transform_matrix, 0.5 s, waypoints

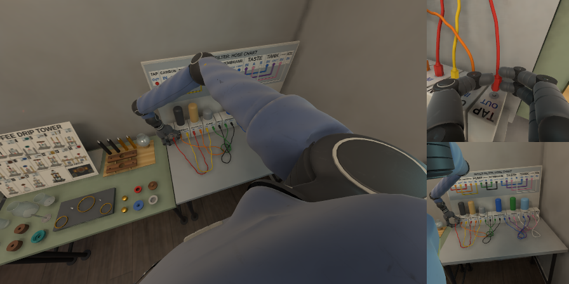R 840 -193 54, -7 -30 -95, 17 93 -31, 7, tips 0 -17 159, 15 10 160, -15 14 160. Base. Head -34 52. Camera 122 -47 906, 51 -35 -79, -57 -82 0
matrix: -0.983 0.171 -0.069 0.840 0.184 0.935 -0.304 -0.193 0.013 -0.311 -0.950 0.054; gripper: 0.007; thumb: 0.000 -0.017 0.159; index: 0.015 0.010 0.160; middle: -0.015 0.014 0.160
base: 0.000 0.000 0.000
head: -0.601 0.901

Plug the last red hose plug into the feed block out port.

matrix: -0.982 0.177 -0.073 0.852 0.191 0.934 -0.302 -0.197 0.015 -0.311 -0.950 0.055; gripper: 0.000; thumb: 0.000 -0.004 0.151; index: 0.015 -0.002 0.153; middle: -0.015 0.002 0.154
